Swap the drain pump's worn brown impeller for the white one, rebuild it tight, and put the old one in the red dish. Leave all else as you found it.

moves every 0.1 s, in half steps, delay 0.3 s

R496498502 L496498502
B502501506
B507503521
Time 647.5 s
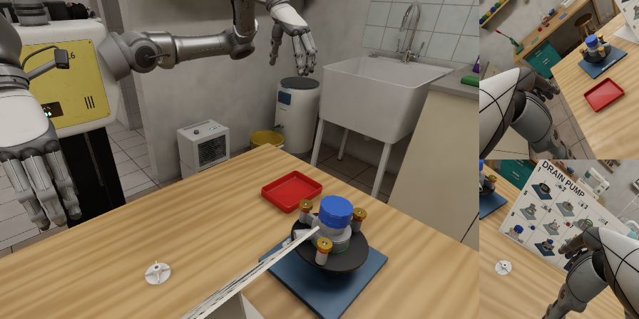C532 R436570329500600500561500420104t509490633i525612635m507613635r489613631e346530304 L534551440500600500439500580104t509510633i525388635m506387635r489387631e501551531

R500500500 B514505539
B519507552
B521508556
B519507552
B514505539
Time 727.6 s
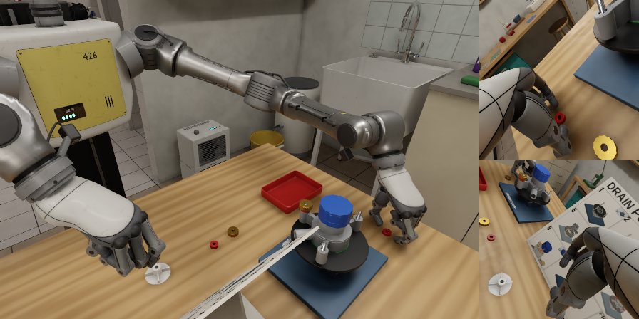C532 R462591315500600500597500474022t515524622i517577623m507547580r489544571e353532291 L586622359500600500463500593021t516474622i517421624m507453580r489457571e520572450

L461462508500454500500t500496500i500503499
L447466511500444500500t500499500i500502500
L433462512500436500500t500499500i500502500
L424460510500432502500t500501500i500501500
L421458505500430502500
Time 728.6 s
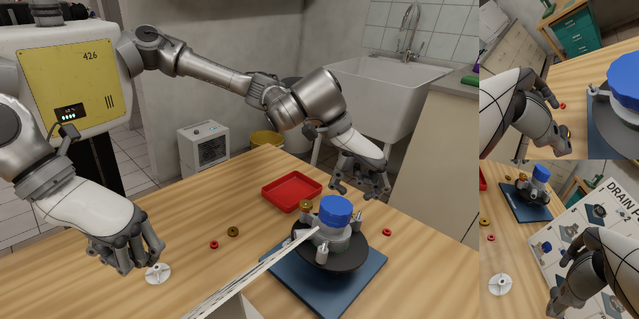C532 R462591315500600500597500474022t515524622i517577623m507547580r489544571e353532291 L561598362500600499405501530018t516473622i517425623m507453580r489457571e521575455

L434464469502436502500e503334436
L444470477502436502500e488334435
L448478478503436503500e464366426
L462504484503448503500e459418435
L478530492500462502500e470468455
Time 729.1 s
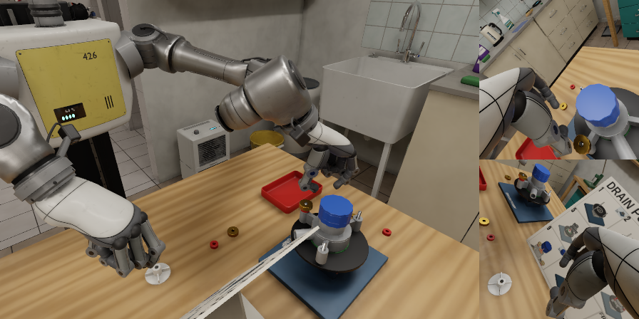C532 R462591315500600500597500474022t515524622i517577623m507547580r489544571e353532291 L543589355501600499405501470018t516473622i517425623m507453580r489457571e518555436

L492532500500478502500e482496473
Le491502488
hold
hold
hold
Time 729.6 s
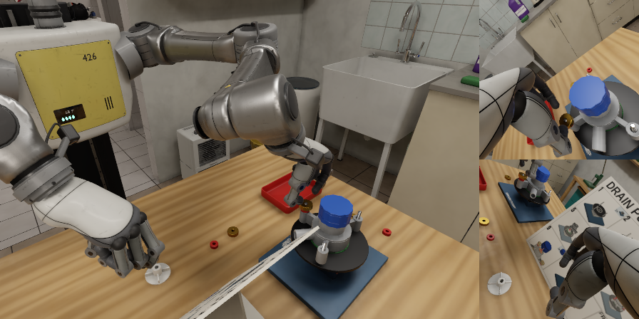C532 R462591315500600500597500474022t515524622i517577623m507547580r489544571e353532292 L535591351500600500425500434018t516473622i517425623m507453580r489457571e512537423

hold
L501502504500512500500i500501500e502494502
L501506504500524500500e507478513
L499510504498540500500e511462524
L499514504498550500500e515468534
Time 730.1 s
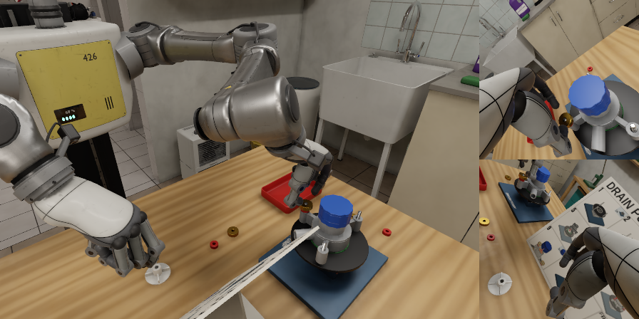C532 R462591315500600500597500474022t515524622i517577623m507547580r489544571e352532292 L535592351500600500425500434018t516473622i517425623m507453580r489457571e512537423

L499512504500552500500e518484537
L501510504500546500500
L500512502498532500500
L500512502498518500500t500498500i500502500
L498508502498508500500t501495500i501505500
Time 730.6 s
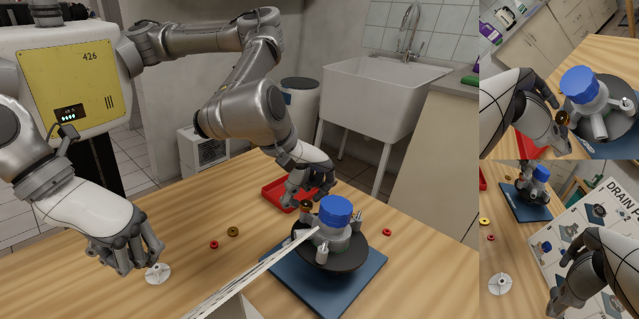C532 R462591315500600500597500474022t515524622i517577623m507547580r489544571e353532292 L535595351500600501407501464018t516473622i517426623m507453580r489457571e515530430

hold
Lt501495500i501505500
L499498504500500500500t500499500i500501500
Lt501493498i501507497m500500499r500500499
L500498502t501486495i502514493m500500497r500500497
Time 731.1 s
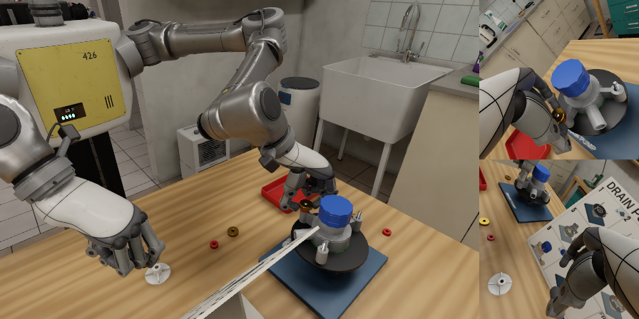C532 R462591315500600500597500474022t515524622i517577623m507547580r489544571e353532291 L535598351500600500402500480012t516469622i518429624m507453580r489457571e518531435

Lt501481493i503519491m500500496
L498496502500494500500t501482494r500500497
L498496502500462500500t501481494m500500497r500500497
L498498502500426500500t501481494m500500497r500500497e461498433
L498498502500408500500t501481493m500500497r500500497e442474412
L498498502502404500500t501481493m500500497r500499497e428468405
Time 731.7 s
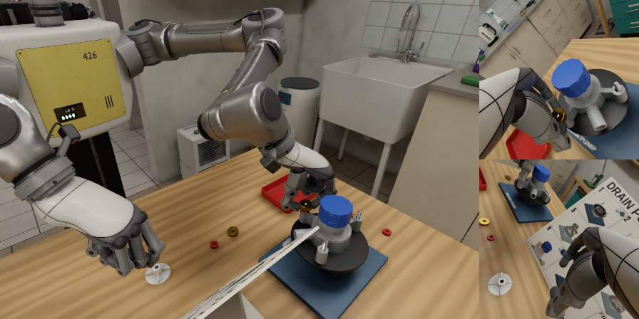C532 R462591315500600500597500474022t515524622i517577623m507547580r489544571e353532291 L535598351500600500403500476009t517467622i518432623m507453576r489457567e517531434

L498498502502402500500t501481493m500500497r500499497e418478403
L498496502500410500500t501481494m500500497r500499497e421498409
L498494502500442498500t501481494m500500497r500499498
Lt501482494m500499498
Lt501482494r500498499
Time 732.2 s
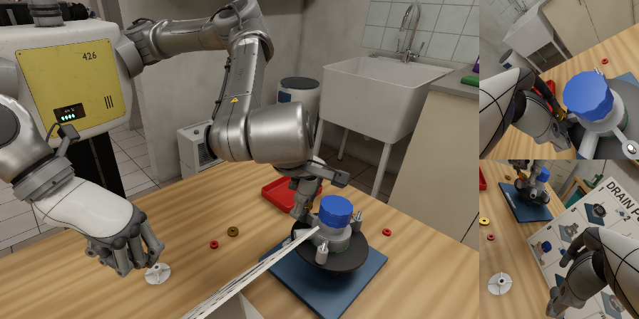C532 R462591315500600500597500474022t515524622i517577623m507547580r489544571e353532291 L535598351499600500452500412009t517467621i518432623m507453571r489456562e504526414

L499498504500500500500t501482494m500499499
Lt501482493
Lt501482493
L499496504500504500500t501486495i503514494e492500491
L500496502500524500500t500495499i501505498e492476500
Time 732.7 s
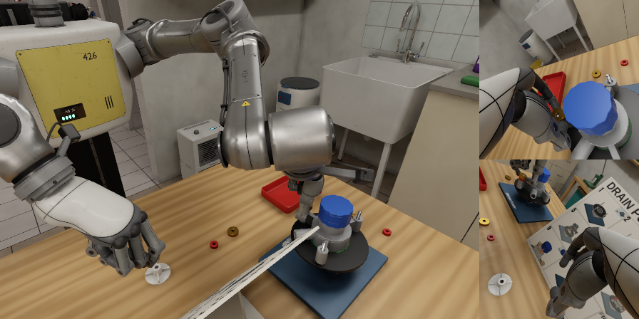C532 R462591315500600500597500474022t515524622i517577623m507547580r489544571e353532292 L535598351500600500468500405009t517467622i518431623m507452568r489453560e498526408

L500496502500546500500t500501500i500500501
L501496504500566500500i499500500e517456531
L499498506498574500500t500501500i500500499
L491498516498550500500t500501500i500500499
L483498526498520500500t500503500i500498499
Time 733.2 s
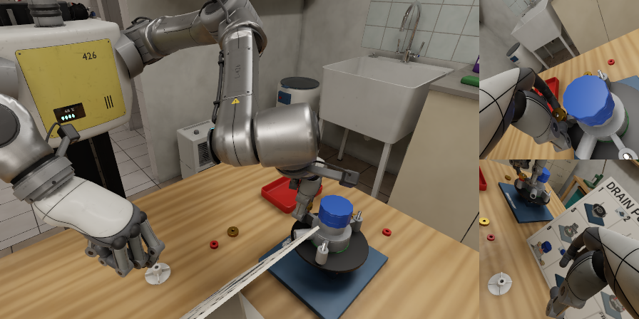C532 R462591315500600500597500474022t515524622i517577623m507547580r489544571e353532292 L535597351500600501447501415011t517468622i518430624m507452568r489453560e498521410

L495498534i500497500
L513498532i500498500m500501504r500502504
L524498507t500501500m500502507r500501505
L526498480t500501500m500502508r500501506
L532498467m500500506r500501505e484530463
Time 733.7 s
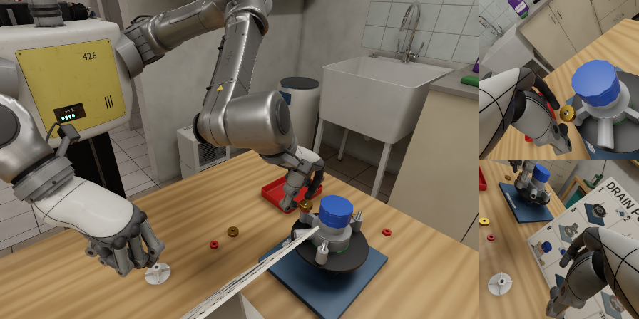C532 R462591315500600500597500474022t515524622i517577623m507547580r489544571e353532291 L534597356500600500424500435016t516471622i518427623m507452568r489453560e503511420

L532500469t501493499
L501500465t502490499r500501502
L463500463t502491499
L452496486t501498500i500499501m500500501r500501501
L463496518t500501500m500500502r500500502
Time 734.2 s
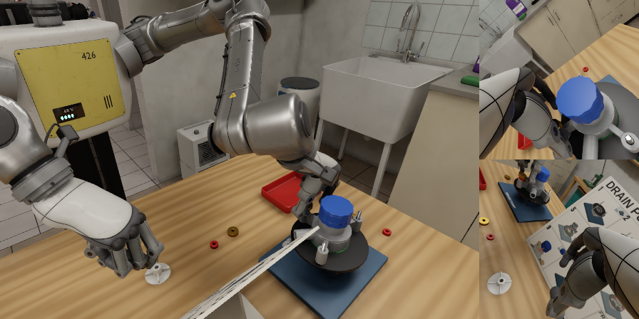C532 R462591314500600500597500474022t515524622i517577623m507547580r489544571e353532291 L540597350500600500424500434019t515475622i518427623m507453577r489456568e502515416

L469498537r500500502
L466498542t500502500i499506498r500500501e509478521
L496498546i499509498e513484524
L534498544i500507498
L547500517i500501500
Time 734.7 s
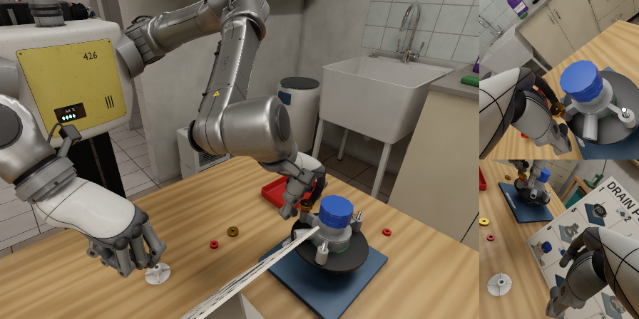C532 R462591315500600500597500474022t515524622i517577623m507547580r489544571e353532291 L531597350500600500424500435019t516471622i518420625m507453579r489456571e501514416

L540500485i500499500m500500501r500500501
L532498469
L530500469t501493499
L499500465t502490499
L463498463t502491499
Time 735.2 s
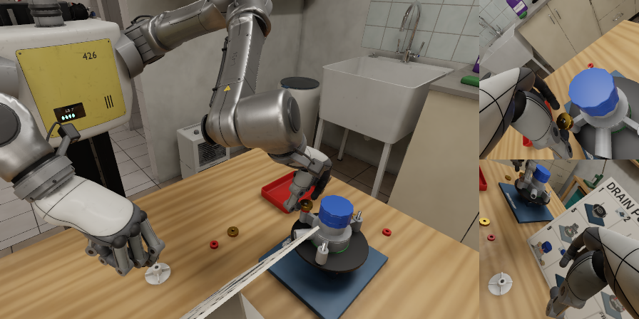C532 R461591315500600500597500474022t515524622i517577623m507547580r489544571e353532292 L537597353499600500424499435023t515480623i518427623m507453580r489456571e503512420

L452496488t500498500
L463496518t500501500e499484506
L469498537t499503500i499501500e506474517
L466498540i499506499
L495498544i500509498
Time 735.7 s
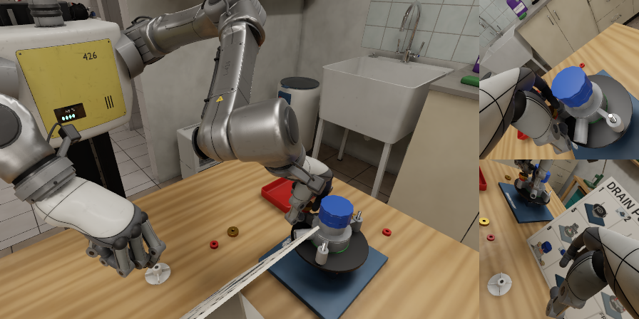C532 R462591315500600500597500474022t515524622i517577623m507547580r489544571e353532291 L534597346500600500425500434016t516470622i518423624m507453580r489456571e499517413

L534498544i500507498
L547500519i500501500
L538500486i500499500
L532498469
L530500469t501493499i500499500
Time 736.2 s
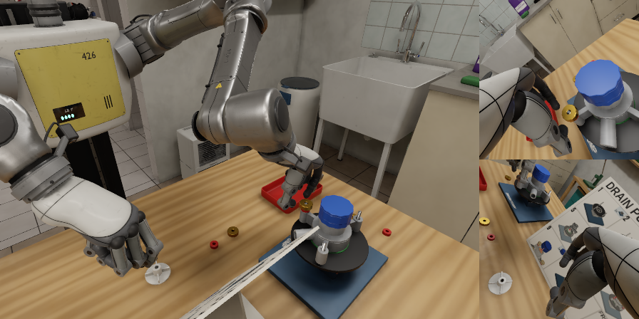C532 R461591315500600500597500474022t515524622i517577623m507547580r489544571e352532291 L534597356500600500424500434016t516473622i518428623m507453580r489456571e503510421

L499500465t502490499
L463498463t502491499
L452496488t501498500e478496476
L463496518t500501500
L467498536
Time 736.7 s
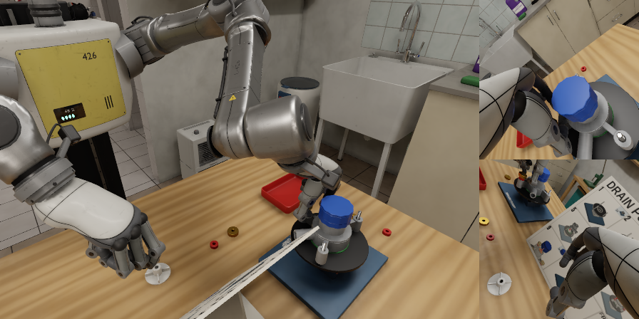C532 R462591315500600500597500474022t515524622i517577623m507547580r489544571e353532291 L538597347499600500425500434016t516472622i518427623m507453580r489456571e501517415

L463500539t500502500i499506499
L486498530i500509499
L515496521i500507499
L521500514i500501500
Li500499500
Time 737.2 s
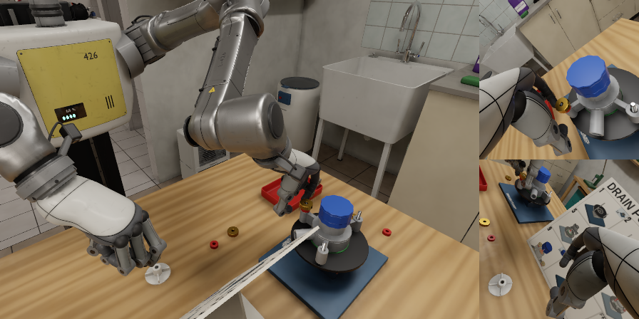C532 R462591315500600500597500474022t515524622i517577623m507547580r489544571e353532291 L529597352500600500424500435017t516472622i517425624m507453580r489456571e501512417

hold
Li500499500
hold
hold
L512498518
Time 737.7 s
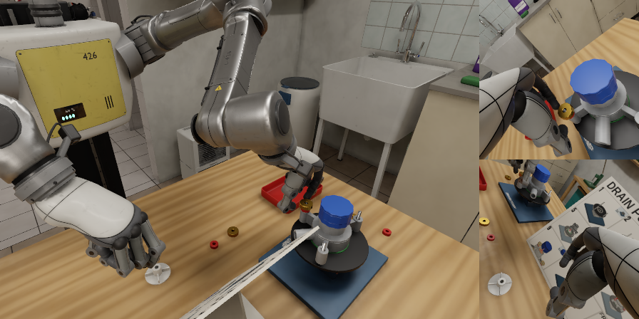C532 R462591315500600500597500474022t515524622i517577623m507547580r489544571e353532291 L532597354500600500425500434016t516472622i518427624m507453580r489456571e502511419

L520496528
L526496509
L526498480
L530498467
L532500467t501493500
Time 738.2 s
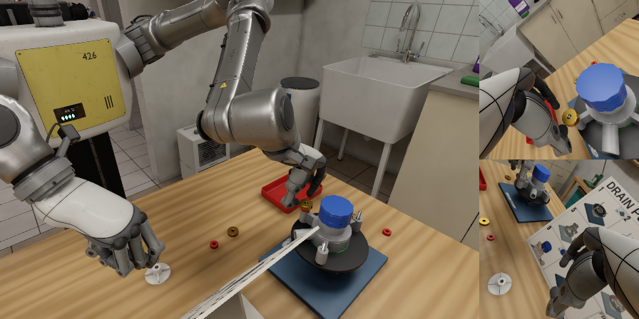C532 R462591315500600500597500474022t515524622i517577623m507547580r489544571e353532291 L535597357500600500425500434017t516473622i518426624m507453580r489456571e504511422

L500502463t502490499e473522459
L463500463t502491499
L452494488t500498500
L463494520t500501500
L467498538
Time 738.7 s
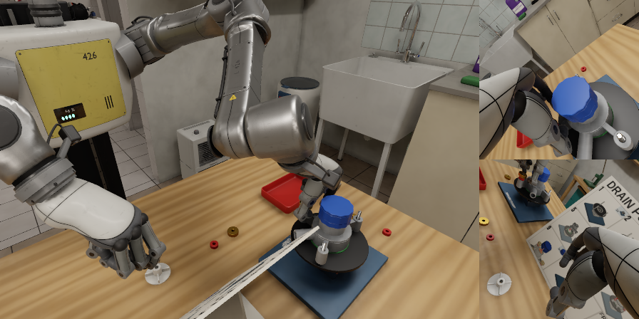C532 R462591315500600500597500474022t515524622i517577623m507547580r489544571e353532291 L538597347499600500425500434016t516472622i518426624m507453580r489456571e501516415

L466498540t500502500i499506498
L495498544i500509498
L534498544
L549502518i500501500
L540500485i500499500
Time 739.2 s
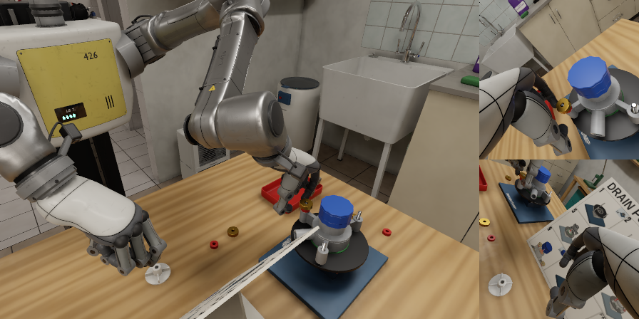C532 R462591315500600500597500474022t515524622i517577623m507547580r489544571e353532291 L530596352500600499424500435017t516472622i517425624m507453580r489456571e501511417

L530498469
L530500469t501493499
L500500463t502490498e472524457
L463498463t502491498
L452496486t501498500
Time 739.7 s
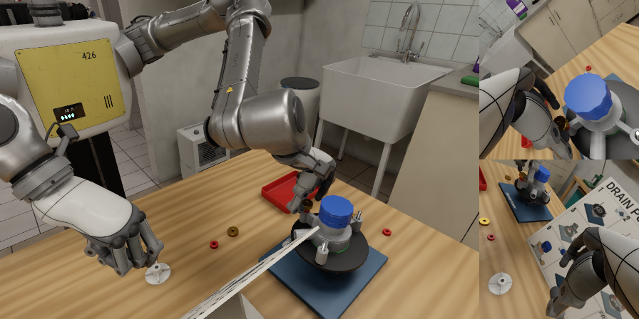C532 R461591315500600500597500474022t515524622i517577623m507547580r489544571e353532291 L538596352500600500424500435024t515480623i518427623m507453580r489456571e503514418

L463496518t500501501
L467498538
L464498542i499506499
L495498544t500501500i500509499
L536498543i500506499
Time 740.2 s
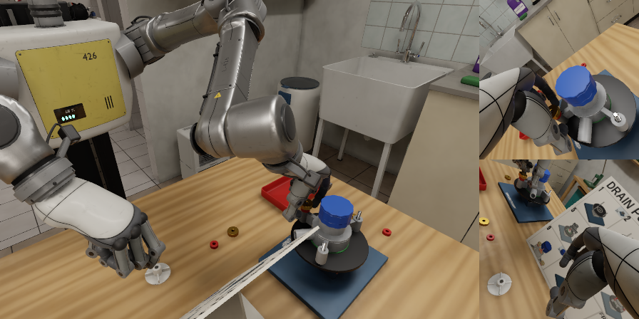C532 R462591314500600500597500474022t515524622i517577623m507547580r489544571e353532291 L533597348500600500425500434019t516471622i518420624m507453580r489456571e499514414

L549502518i500501500e511512506
L538500486i500499500
L530498469
L530498469t501493499i500499500
L501500465t502490498
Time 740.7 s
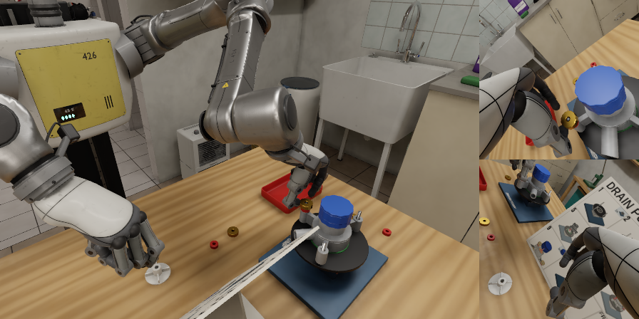C532 R462591315500600500597500474022t515524622i517577623m507547580r489544571e352532291 L536597355499600500424499435020t515476623i518428623m507453580r489456571e504511421

L463498463t502491498
L452496486t501498500
L463496518t500501501
L469498537t499502501e508478517
L466498542
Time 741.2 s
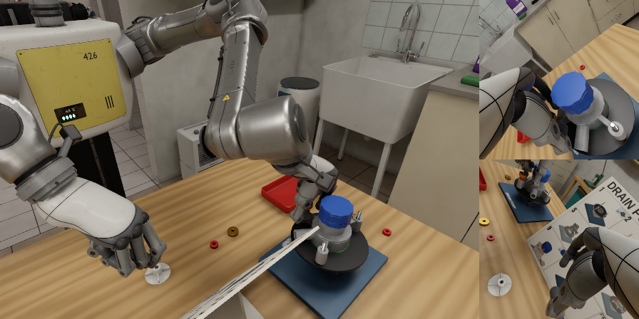C532 R462591315500600500597500474022t515524622i517577623m507547580r489544571e353532291 L535597346500600500425500434014t516470621i518426624m507453580r489456571e500516413

L495498544t500501500i500509498
L534498544
L549502518i500501500
L540502485
L530498469i500499501
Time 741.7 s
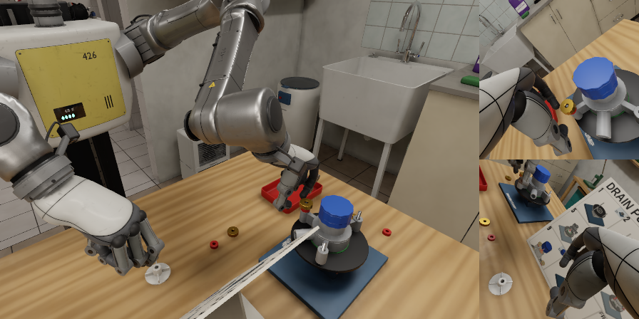C532 R461591315500600500597500474022t515524622i517577623m507547580r489544571e353532292 L531596355501600500424500434016t516472622i518427623m507453580r489456571e502510419

L530500469t501493499i500499500
L501500465t502490499e475524458
L463498463t502491499
L452494486t501498499
L461496519t500501500
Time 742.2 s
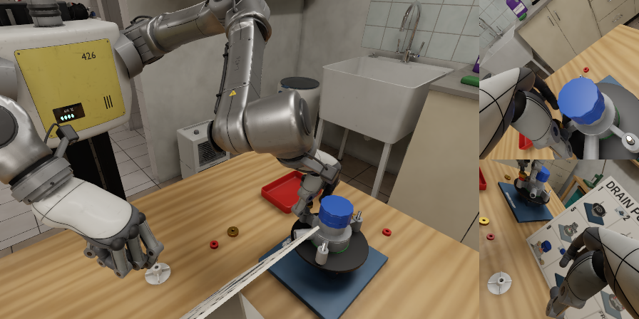C532 R461591314500600500597500474022t515524622i517577623m507547580r489544571e353532291 L540597350500600500425500434019t515475623i518427624m507453580r489456571e502515417

L467498538
L463498539
L486496530t500501500i500509498
L515498521i500507498
L523502513i500502500
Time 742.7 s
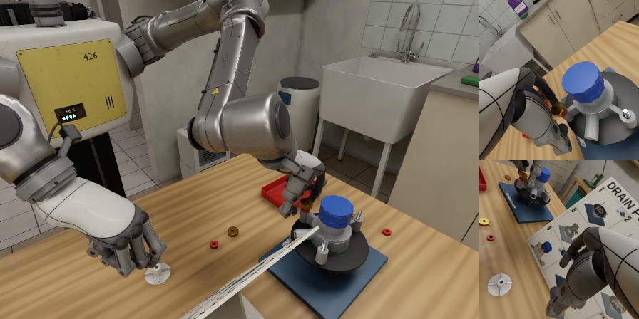C532 R462591315500600500597500474022t515524622i517577623m507547580r489544571e353532291 L531596351500600500424500434019t516471622i517420625m507453580r489456571e500513416

Li500499500
Li500498501
hold
hold
hold
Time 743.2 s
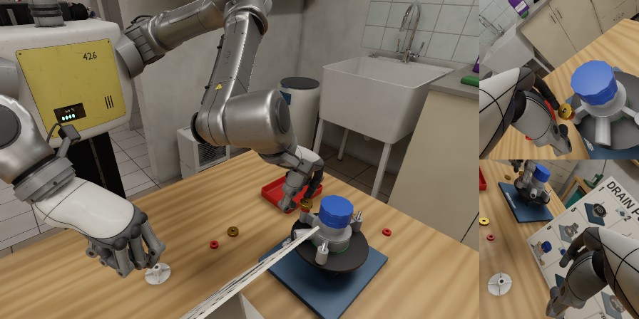C532 R462591315500600500597500474022t515524622i517577623m507547580r489544571e353532291 L533597354500600500425500434016t516472622i518427623m507453580r489456571e503511419

L510498518
L520498528e509496512
L526496509
L524496480
L530498467
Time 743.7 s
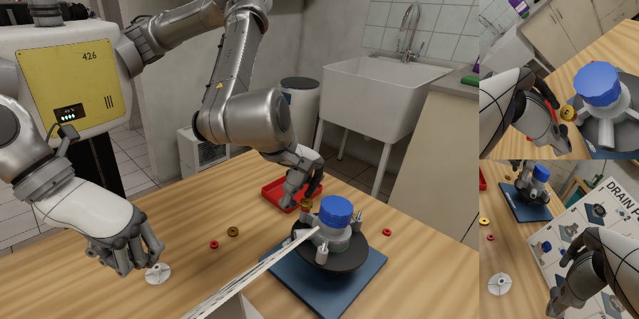C532 R462591315500600500597500474022t515524622i517577623m507547580r489544571e353532291 L534596356500600500425500434016t516472622i518426624m507453580r489456571e503511420

L532500467t501494499
L501502465t502491499
L463498463t502492499
L452494488t501498500
L463496518t500501500
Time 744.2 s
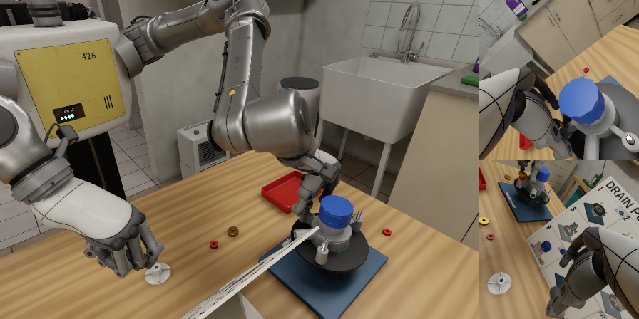C532 R462591314500600500597500474022t515524622i517577623m507547580r489544571e353532292 L540596350500600500425500434019t515475622i518426624m507453580r489456571e502515417

L467500538e506476517
L466500542i499507498
L496496546i499510497
L536498543
L549502518i500501500
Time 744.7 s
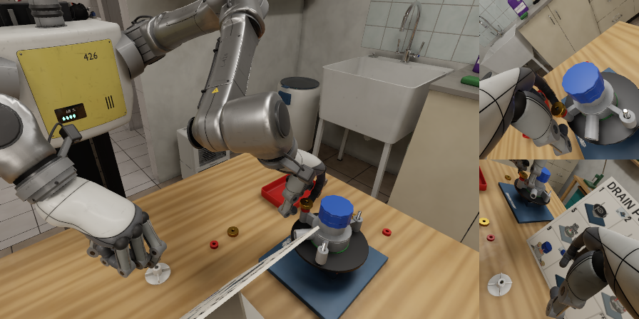C532 R462591315500600500597500474022t515524622i517577623m507547580r489544571e353532291 L531596351500600500424500434019t516472622i517420625m507453580r489456571e500512416

L538502486i500499501
L530498469i500498501
L530500469
L501502465t502491499
L463498463t502492499
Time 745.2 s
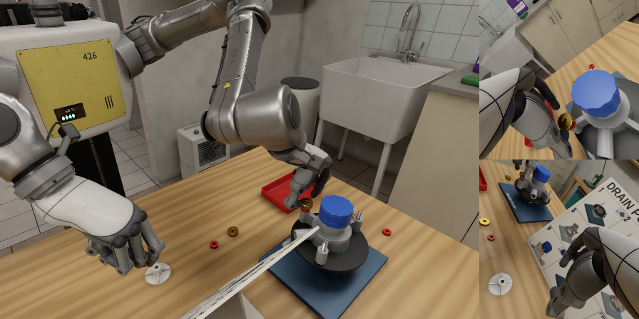C532 R461591315500600500597500474022t515524622i517577623m507547580r489544571e353532292 L537596354499600500424499435023t515479623i518427623m507453580r489456571e503512420

L452494486t501498500e478496476
L461496519t500501500
L467498538
L465500536i500508498
L489498527t500501500i500509498
